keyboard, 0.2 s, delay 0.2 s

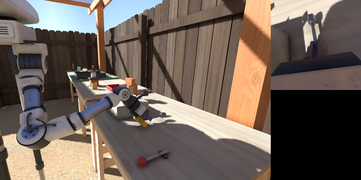R 77 323 702, 63 70 34, 47 1 -88, 11. Base. Camera 358, 0 23 97, 100 -1 0

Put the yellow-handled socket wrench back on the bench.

> a1 f7 s1 x11
